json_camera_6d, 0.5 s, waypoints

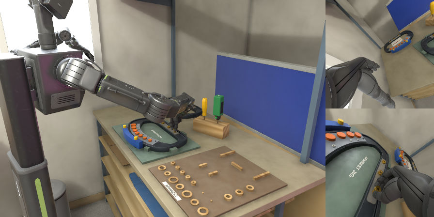R 63 107 1359, -2 96 29, -34 -28 90, 11, tips 13 27 104, 20 49 105, 5 51 105, -9 36 47, -18 35 43. L -471 -279 1548, 3 94 33, -75 24 -62, 81, tips 13 10 103, 18 -89 104, 3 -90 105, -11 -90 102, -24 -88 86. Base. Camera 609, -2 -94 -33
{"right": {"position": [0.063, 0.107, 1.359], "rotation": [-0.941, 0.081, -0.330, -0.339, -0.277, 0.899], "gripper": 0.011, "thumb": [0.013, 0.027, 0.104], "index": [0.020, 0.049, 0.105], "middle": [0.005, 0.051, 0.105], "ring": [-0.009, 0.036, 0.047], "little": [-0.018, 0.035, 0.043]}, "left": {"position": [-0.471, -0.279, 1.548], "rotation": [0.664, 0.232, -0.711, -0.747, 0.240, -0.620], "gripper": 0.081, "thumb": [0.013, 0.010, 0.103], "index": [0.018, -0.089, 0.104], "middle": [0.003, -0.090, 0.105], "ring": [-0.011, -0.090, 0.102], "little": [-0.024, -0.088, 0.086]}, "base": [0.000, 0.000, 0.000]}

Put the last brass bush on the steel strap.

{"right": {"position": [0.062, 0.110, 1.356], "rotation": [-0.941, 0.124, -0.315, -0.338, -0.342, 0.877], "gripper": 0.000, "thumb": [0.013, 0.035, 0.102], "index": [0.019, 0.046, 0.104], "middle": [0.005, 0.046, 0.103], "ring": [-0.009, 0.036, 0.047], "little": [-0.018, 0.035, 0.043]}, "left": {"position": [-0.471, -0.279, 1.548], "rotation": [0.664, 0.233, -0.710, -0.747, 0.240, -0.620], "gripper": 0.081, "thumb": [0.013, 0.010, 0.103], "index": [0.018, -0.089, 0.104], "middle": [0.003, -0.090, 0.105], "ring": [-0.011, -0.090, 0.102], "little": [-0.024, -0.088, 0.086]}, "base": [0.000, 0.000, 0.000]}
